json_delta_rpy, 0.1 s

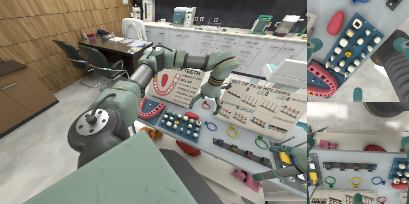R 436 -120 256, 0 0 -100, 0 100 0, 142, tips 0 -82 147, 71 41 147, -71 41 147. L 517 216 225, 0 0 -100, 7 -100 0, 124, tips 0 70 147, 60 -35 147, -60 -35 147. Base. Head 54 46. Camera 74 66 647, 40 57 -72, 81 -58 0

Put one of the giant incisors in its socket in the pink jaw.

{"left": {"position": {"x": 5.1, "y": 4.5, "z": -3.7}, "rotation": {"roll": 0.0, "pitch": 0.0, "yaw": 2.9}, "grip": 0.78, "thumb": {"thumb_x": 0.0, "thumb_y": 1.7, "thumb_z": 0.0}, "index": {"index_x": -3.7, "index_y": 2.0, "index_z": -0.1}, "middle": {"middle_x": 3.7, "middle_y": 2.0, "middle_z": -0.1}}}
